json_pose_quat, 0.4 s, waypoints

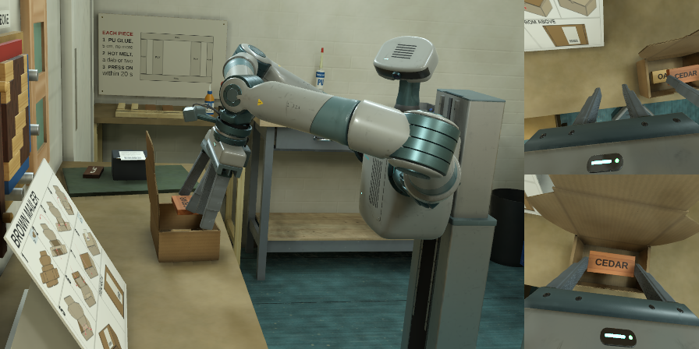R 619 138 113, 45 5 -89, 11 -99 0, 109. L 594 381 153, 23 -14 -96, 10 -98 17, 50. Base. Camera 674 1583 551, -15 -96 -25, -99 14 6
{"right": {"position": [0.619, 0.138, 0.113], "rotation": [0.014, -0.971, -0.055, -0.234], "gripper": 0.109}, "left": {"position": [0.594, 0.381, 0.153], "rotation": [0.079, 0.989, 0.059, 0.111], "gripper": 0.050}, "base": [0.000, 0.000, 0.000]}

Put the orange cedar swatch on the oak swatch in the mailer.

{"right": {"position": [0.619, 0.139, 0.046], "gripper": 0.096}}
